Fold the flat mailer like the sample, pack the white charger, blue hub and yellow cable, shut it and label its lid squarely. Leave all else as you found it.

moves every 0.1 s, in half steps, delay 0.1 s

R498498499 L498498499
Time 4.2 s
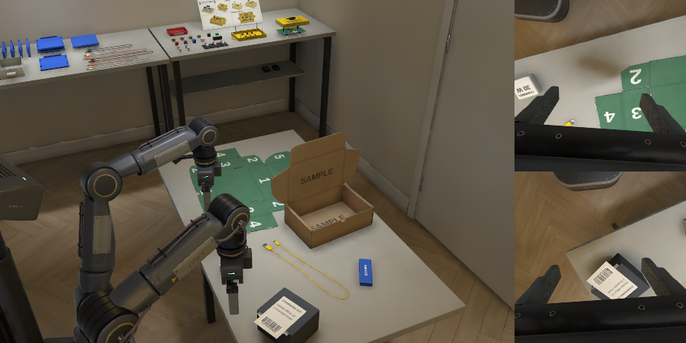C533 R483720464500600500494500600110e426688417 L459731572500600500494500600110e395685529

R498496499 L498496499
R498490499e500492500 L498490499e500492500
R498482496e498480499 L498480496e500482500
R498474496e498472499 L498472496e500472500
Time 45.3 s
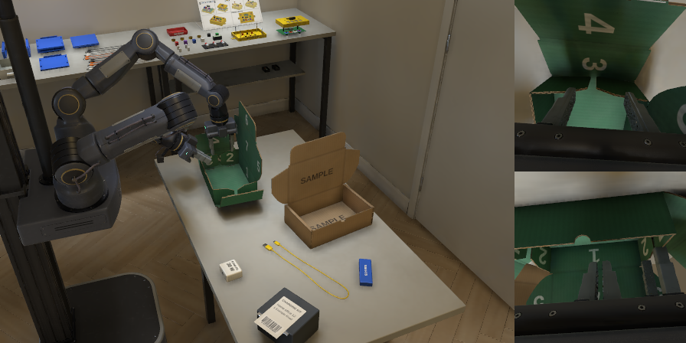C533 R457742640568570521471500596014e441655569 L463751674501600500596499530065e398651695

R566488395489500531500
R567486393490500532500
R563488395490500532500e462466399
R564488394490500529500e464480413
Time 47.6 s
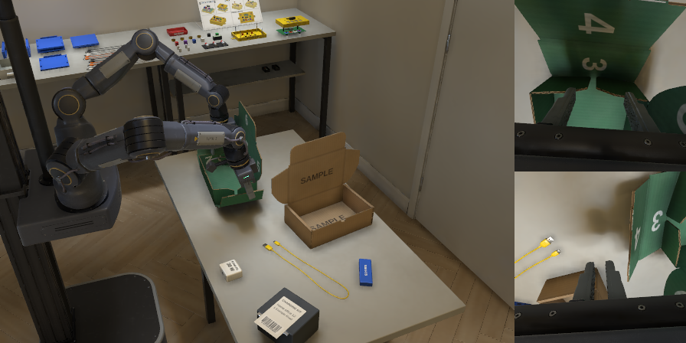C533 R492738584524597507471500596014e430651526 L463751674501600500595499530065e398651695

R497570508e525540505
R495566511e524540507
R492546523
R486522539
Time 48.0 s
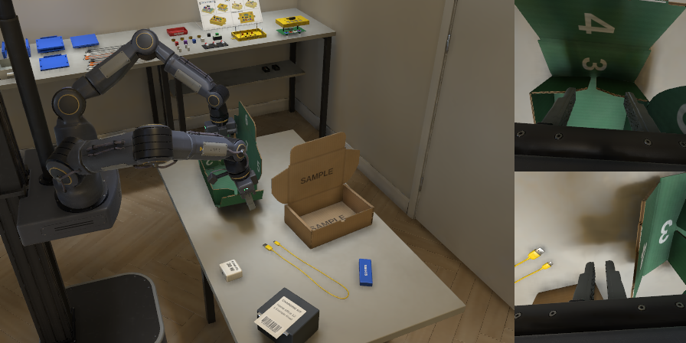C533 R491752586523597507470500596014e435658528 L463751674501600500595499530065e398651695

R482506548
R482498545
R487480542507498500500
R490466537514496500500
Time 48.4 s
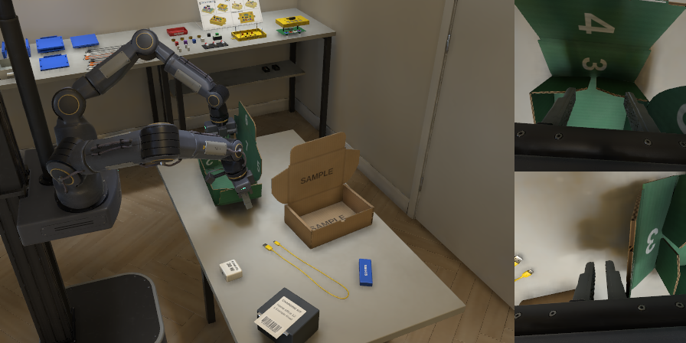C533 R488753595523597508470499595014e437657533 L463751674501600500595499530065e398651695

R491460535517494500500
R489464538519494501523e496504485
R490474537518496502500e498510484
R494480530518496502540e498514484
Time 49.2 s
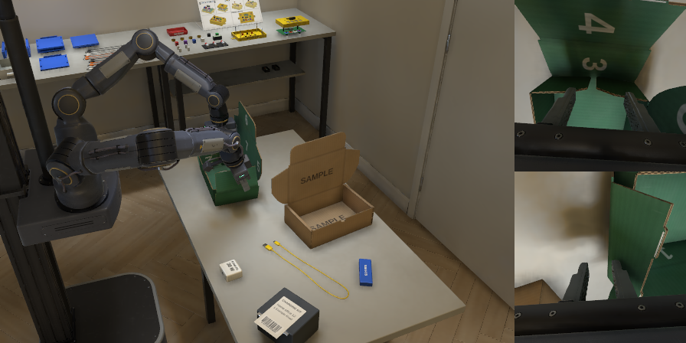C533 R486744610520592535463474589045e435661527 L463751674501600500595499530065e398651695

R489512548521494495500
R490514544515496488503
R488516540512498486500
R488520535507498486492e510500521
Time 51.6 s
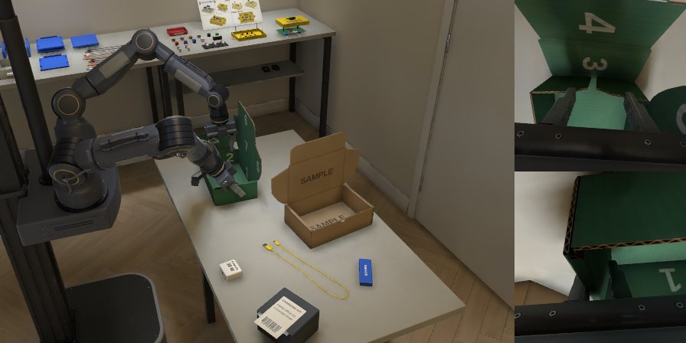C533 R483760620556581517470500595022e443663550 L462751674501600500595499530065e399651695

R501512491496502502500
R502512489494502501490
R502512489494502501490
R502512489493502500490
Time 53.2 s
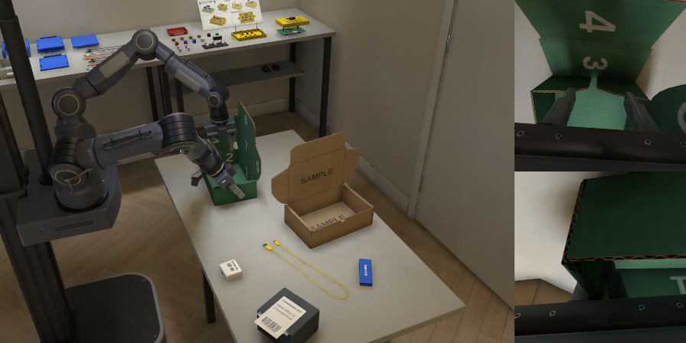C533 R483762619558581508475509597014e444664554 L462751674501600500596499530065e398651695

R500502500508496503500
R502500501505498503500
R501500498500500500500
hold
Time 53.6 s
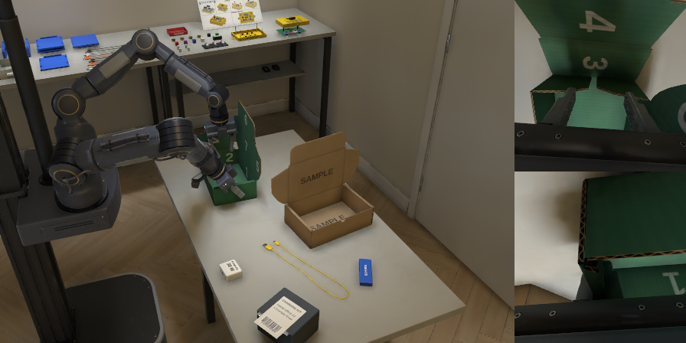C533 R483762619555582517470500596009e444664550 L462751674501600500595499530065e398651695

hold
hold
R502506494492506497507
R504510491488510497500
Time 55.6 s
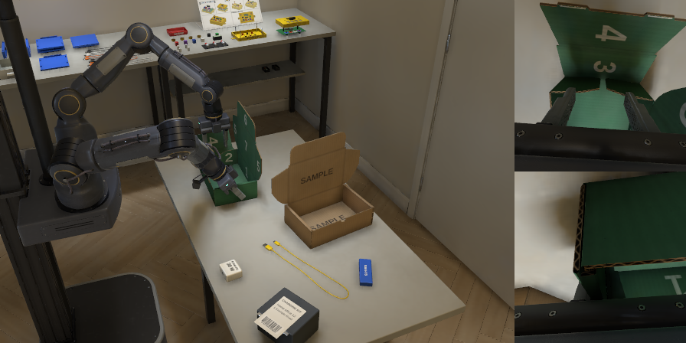C533 R483763619554582517470500595009e444664550 L456744675501600500593498536066e392643697

R498508499501500498500 L485468548500450493460
R498510499 L487474552500446493460
L490478547500446493472
L493482543498446492500
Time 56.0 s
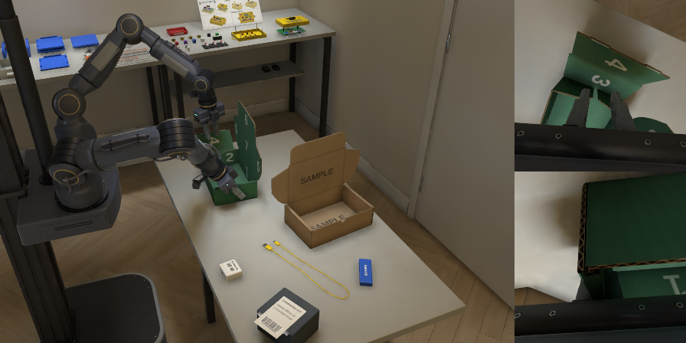C533 R483763619554582517470500595009e444664550 L453738686507600502572494569024e385636698

L495484540498446492500
L495484540498446492500
L496484538498446489500
L496488538495448489500
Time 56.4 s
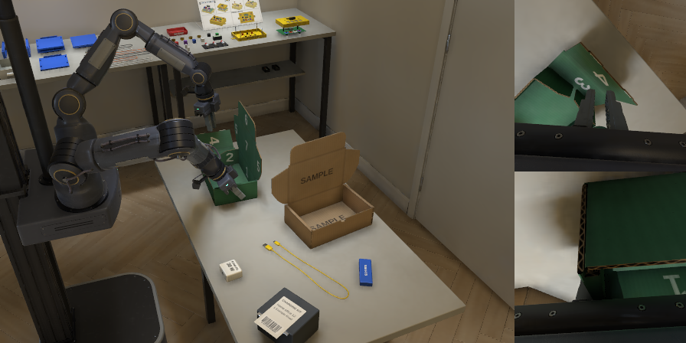C533 R483763619555582517470500595009e444664550 L452735694512599504539491592014e381632698

L498488539495446489500
L498492539495446489500
L496496538493446488500
L498504539493448488500
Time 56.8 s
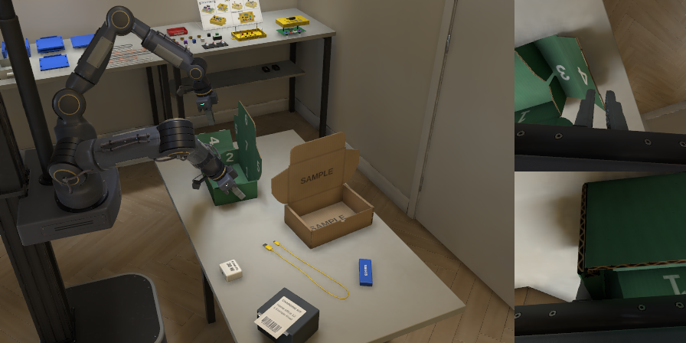C533 R483763619555582517470500595009e444665550 L452733703518598506499494600014e377630698

L498512535493452488500
L499518526494464491500
L499520516496478495500
L500514507499490497500
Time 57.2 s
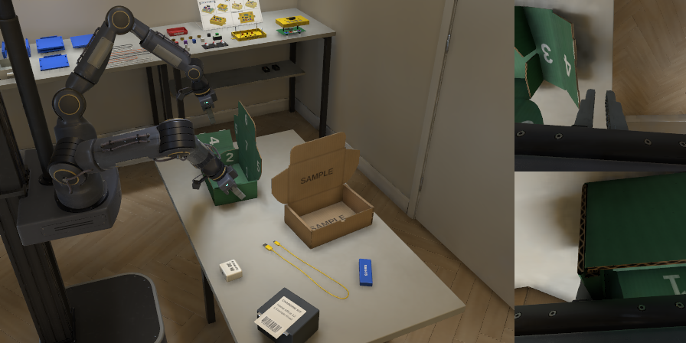C533 R483763619555582517470500595009e444665550 L452737709523597507471500596014e378631699

hold
hold
hold
Le494508516
Le488516533
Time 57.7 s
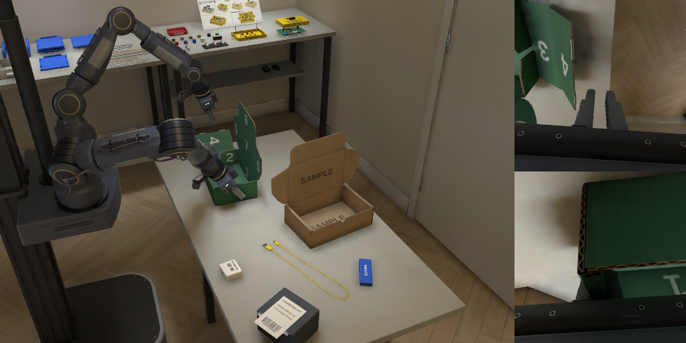C533 R483763619555582517470500595009e444665550 L452738709523597508470500595014e378631700

Le484520542
Le485524543
Le485526543
Le484530545
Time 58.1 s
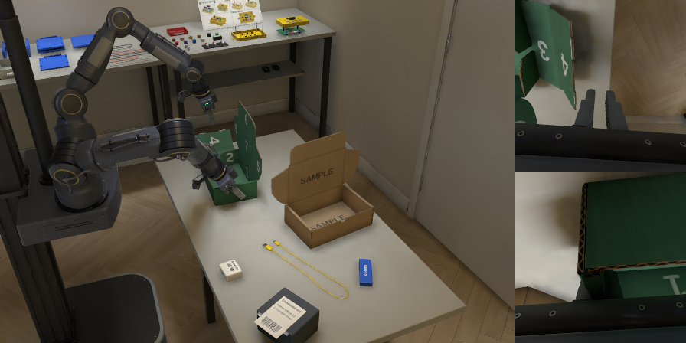C533 R483763619555582517470500595009e444665550 L452737709523597508470500595014e374636709

Le484534545
Le485538543
Le485542543
Le485546543
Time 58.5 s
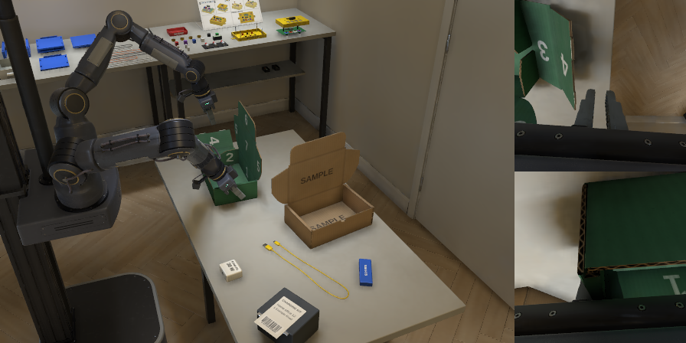C533 R483763619555582517470500595009e444665550 L452737709523597508470500595014e371643718

Le487550542
Le488554540
Le490560539
Le492550530
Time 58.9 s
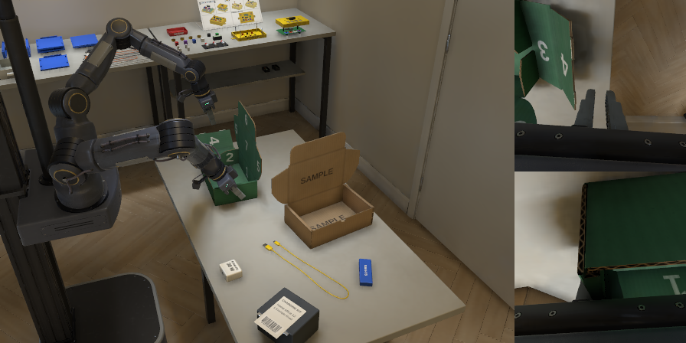C533 R483763619555582517470500595009e444665550 L452737709523597507470500595014e368654727

hold
hold
hold
L499530497
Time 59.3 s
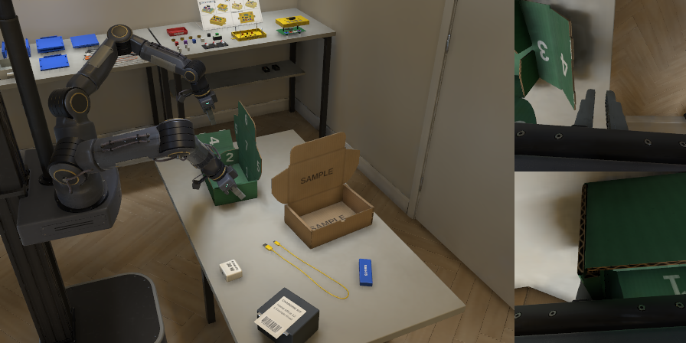C533 R483763619555582517470500595009e444665550 L452737709523597507470500595014e368657728

L502562497
L502576497e520546509
L503568495
L507550478
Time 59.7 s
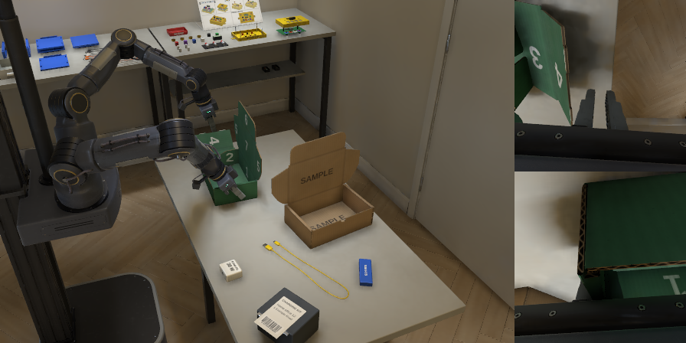C533 R483763619555582517470500595009e444665550 L453750709523597507470500595014e371665730

L512526460
L515506450
L513496451498500499500
L513480458493502496500e509500494
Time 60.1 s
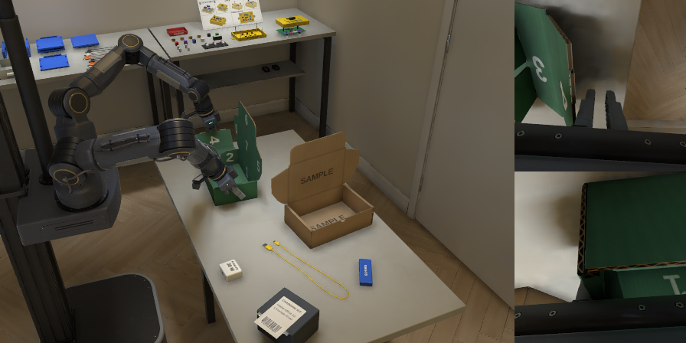C533 R483763619555582517470500595009e444665550 L455755701523597507470500595014e377666726

L513462466488504492500e492500504
L512456467487504491500
L514460461485504490523
L515470464485506490500
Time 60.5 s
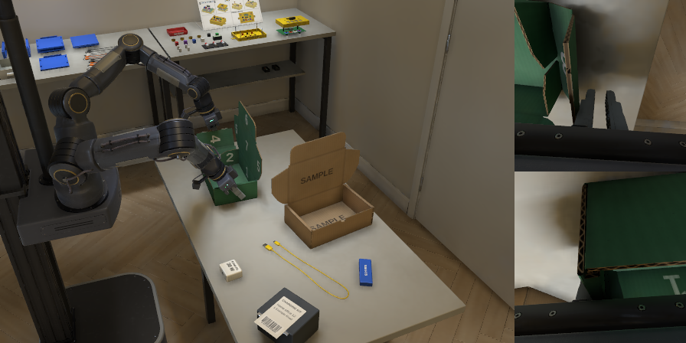C533 R483763619555582517470500595009e444665550 L458748693528596499473509596014e376665727

L513478470485506490540
L515486471485504490540
L515492467485504490534
L520500460482506488500
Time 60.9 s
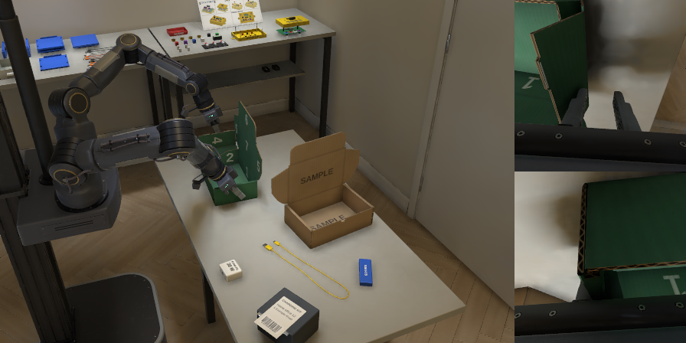C533 R483763619555582517470500595009e444665550 L462744686535593487477522595049e375667729

L521506454480508487505e502546511
L520512456485508483500
L517516456493506481495
L515518460500502483500
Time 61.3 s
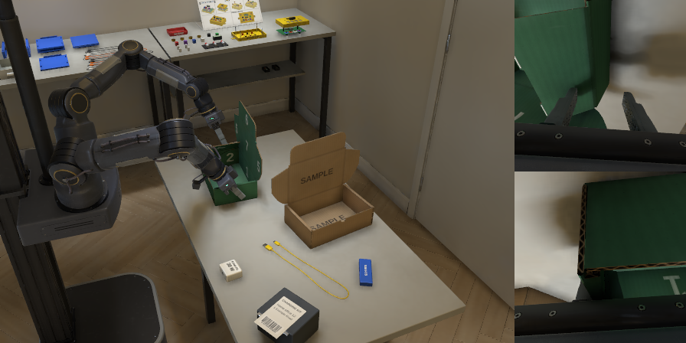C533 R483763619555582517470500595009e444665550 L466746678543586475485535593061e375674730

L512520465503500485495
L505520475508498488500
L501520481516494491500
L497522486523490494500
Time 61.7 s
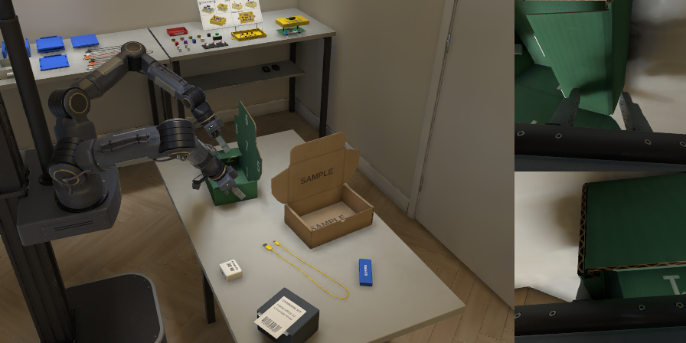C533 R483763619555582517470500595009e444665550 L468750672552582478488533594053e379672727

L496524492529486496500e539492471
L495524497532484495500
L496524499531482497496
L494524501526482501500
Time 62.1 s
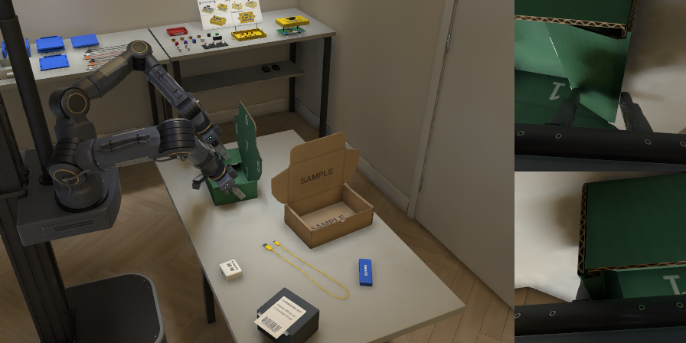C533 R483763619555582517470500595009e444665550 L467754670557582501479513597054e388672720

L493524503524482504482
L493524514524484507500
L492524526523484508460
L490524525519486508490
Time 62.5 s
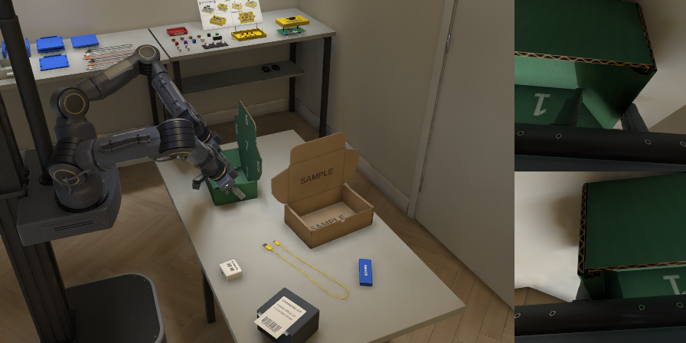C533 R483763619555582517470500595009e444665550 L466759673553581523467495594033e395673713

L492520519514488504490
L492522519509492504490
L492522519505496503490
L494522516499500502500
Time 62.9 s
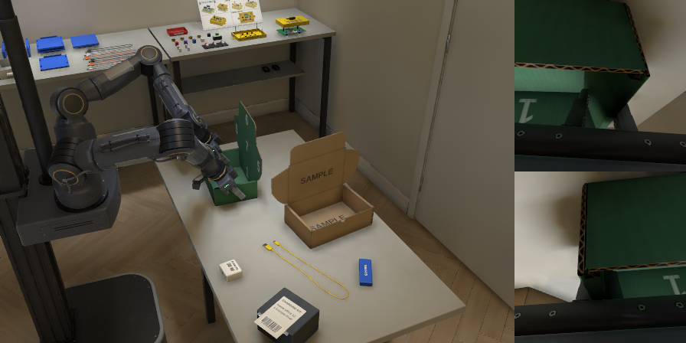C533 R483763619555582517470500595009e444665550 L466760674552581528464491593031e396673713

L496518514493504500500
L496516509494504501490
L497516508496504502490
L497514508498502503490
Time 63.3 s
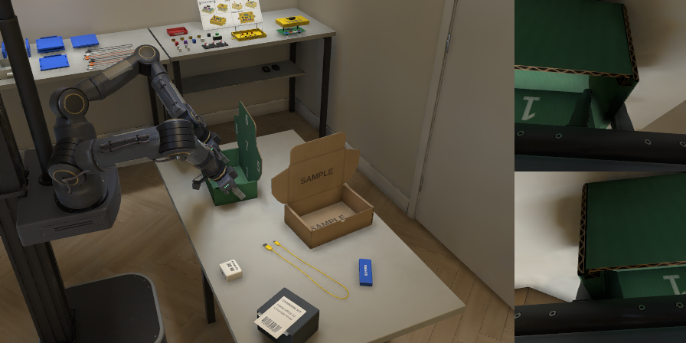C533 R483763619555582517470500595009e444665550 L466760674555581519469499595022e392673717

L496514509501498503490
L496512509
L496512509505498503490
L496512509505498503490
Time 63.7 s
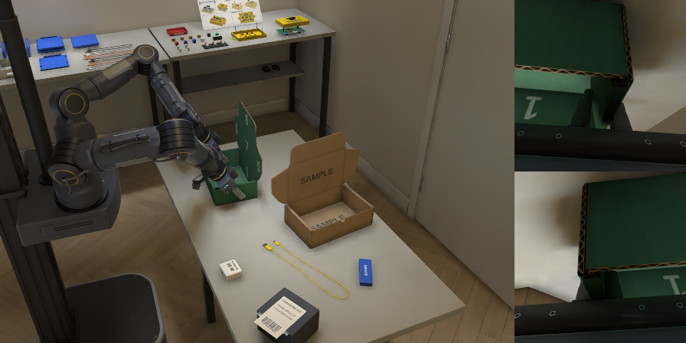C533 R483763619555582517470500595009e444665550 L466760674556581517470501595020e391673717

L496512509505498503490
hold
hold
hold
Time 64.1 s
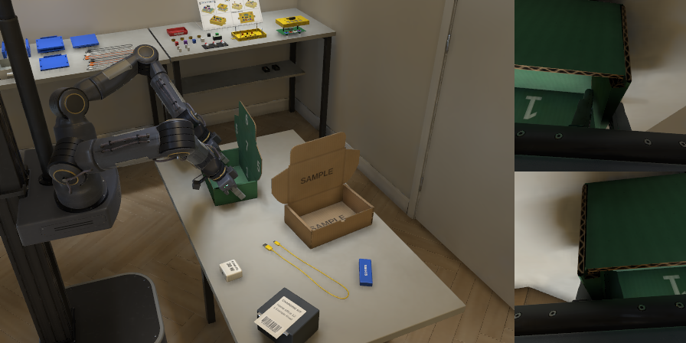C533 R483763619555582517470500595009e444665550 L466760674556581516470501595018e391673717

hold
L496512507513492506512
L496510507519486508518
L498508503516488508500
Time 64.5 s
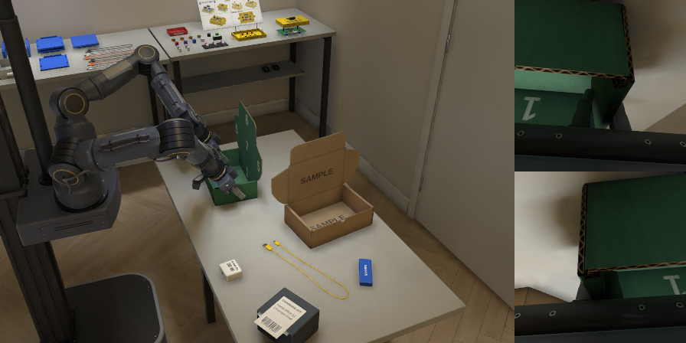C533 R483763619555582517470500595009e444665550 L466761674554581521467497594023e393673715

L498506499513492506490
L497502505512494503464
L493504514512492503500
L494502513
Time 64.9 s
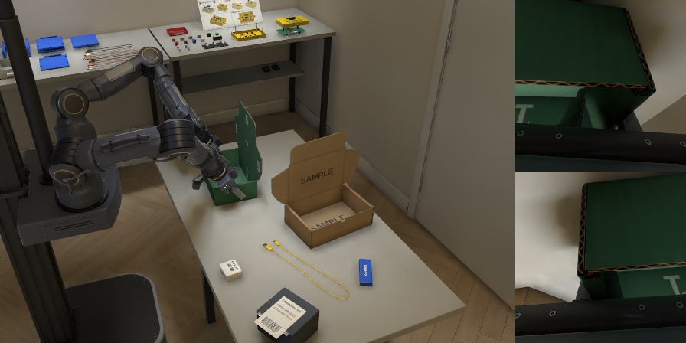C533 R483763619555582517470500595009e444665550 L466762675550581531463488592029e397673711

L495502511500500500500
L499504502493504500500
L502504501491504499500
L503502499493504500500e487508515
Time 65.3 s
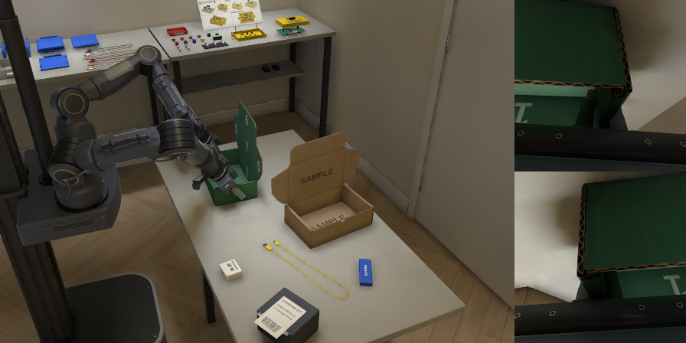C533 R483763619555582517470500595009e444665550 L465762675554581522468496595010e393673716

L503500499496502499500
L500500500500500500500
hold
hold
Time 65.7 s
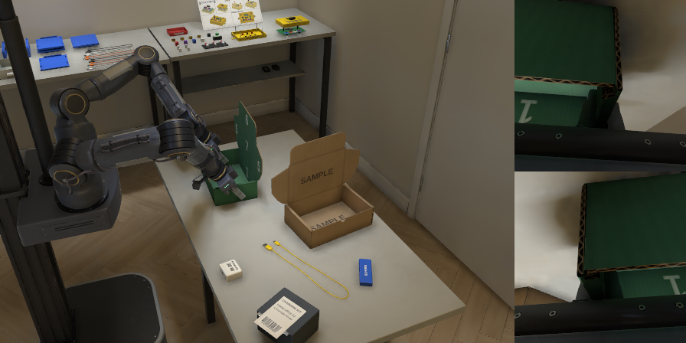C533 R483763619555582517470500595009e444665550 L466762675555582518470499595009e391674717

L498506503508494503507
L496512507513490506500
L496518509516488506500
L496526509516486506507
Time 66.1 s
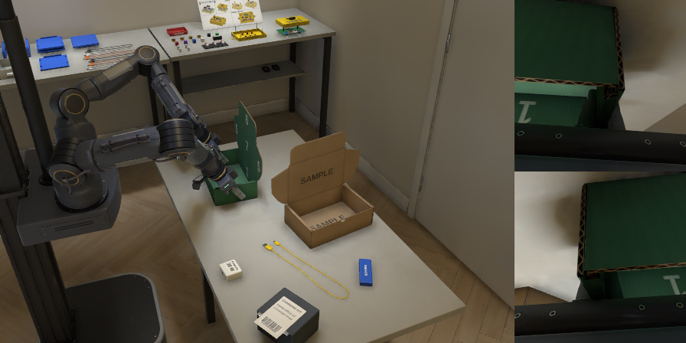C533 R483763619555582517470500595009e444665550 L466762675554582520469497595010e392674717

L496532509514488504507
L496538507508492503507
L496538507505494503507
L496536507
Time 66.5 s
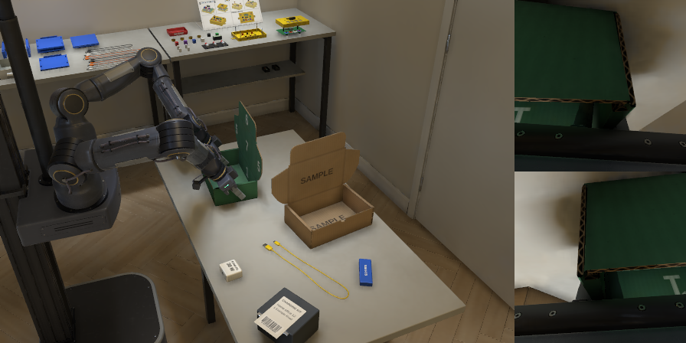C533 R483763619555582517470500595009e444665550 L465764676552582525466492594015e395675714

L498534506506494502507
L498534506
L498534506
hold
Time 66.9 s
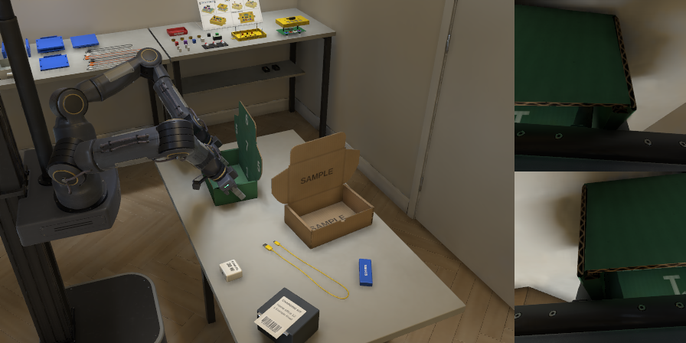C533 R483763619555582517470500595009e444665550 L465765676550583525466492594015e395675714

hold
R497508501500500500517 L501514506505496496511
L501496503502498494509
L504488498495504489500
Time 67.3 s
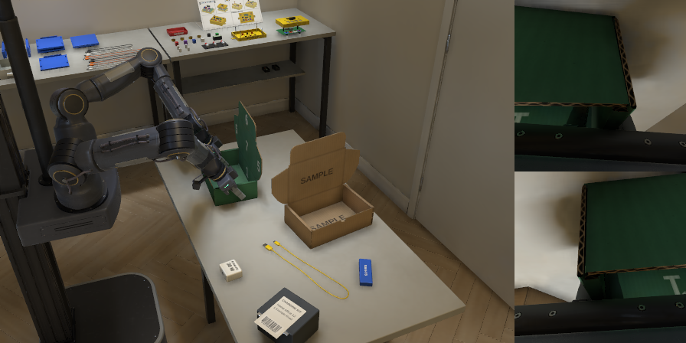C533 R483764619555582517470500595011e444665550 L465764676549583525466492594026e395675714

R496504499 L504484493488508489500
R488484497 L492472490489508491500
R476462493 L476456489
R463436487 L463434487e476458510
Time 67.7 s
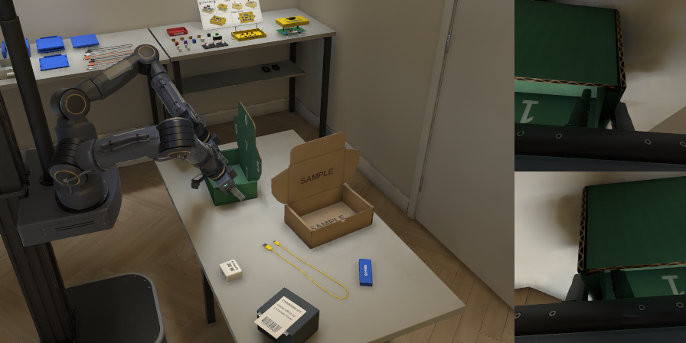C533 R481760619554582517470500595026e442662549 L464759674555582517470500596024e390671718

R456422480 L457426485
R472426462 L468450490
R494438441500500500540
R508452413498500506540
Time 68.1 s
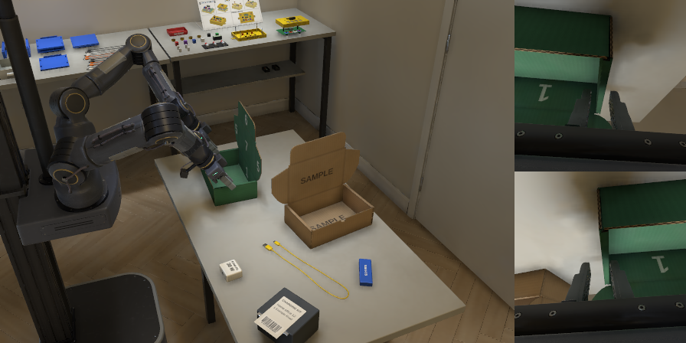C533 R475745611555582517470500595026e434647541 L457748672555582517470500595024e386663719

R509464393495498511540e433442431 L500500500
R505478378491496518540e431452437
R502494379490494522540e442466447
R503504374488494525540e454484447
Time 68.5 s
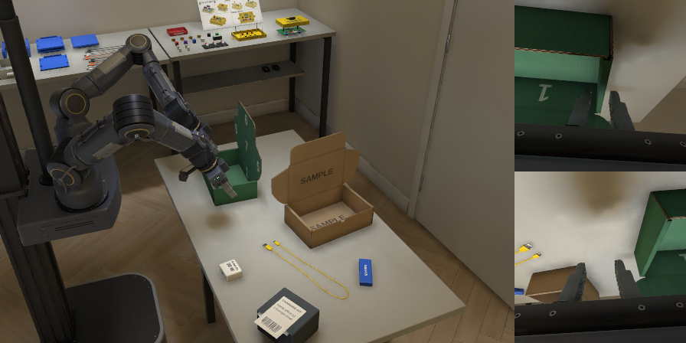C533 R476740586544589514467502595053e420636528 L458748672555582517470500595024e386663719

R500512375487492530537e469508443
R497516375486492532500e478524439
R497520375486492532500
R498522378487492530500
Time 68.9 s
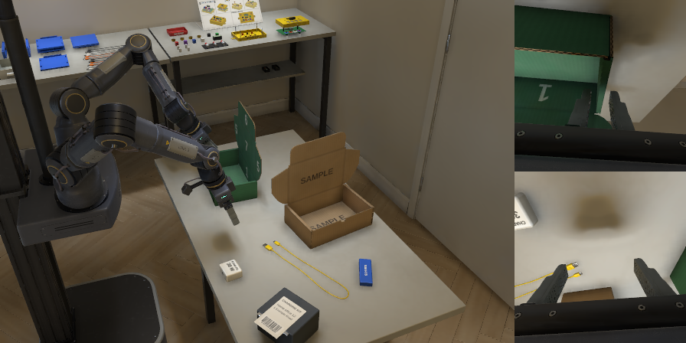C533 R476743560523597507462502593090e414639516 L458748672555582517470500595024e386663719

R499524376490490529500
R498526381492492526500e500544461
R499530386492494523500e505546467
R499534422493496514500e511538481
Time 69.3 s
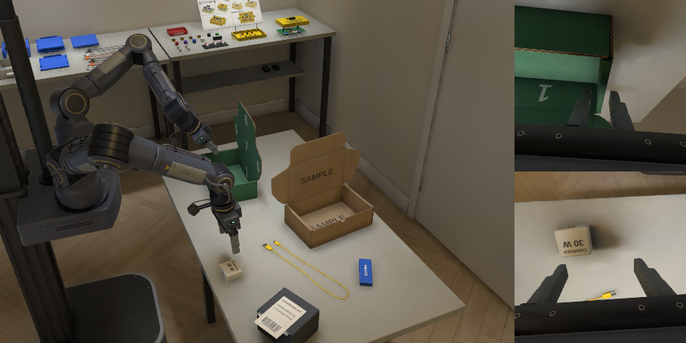C533 R476749534503600502457500590090e413648508 L458749672555582517470500595024e386664719

R499534458496498507500
R499520487
hold
R497498501
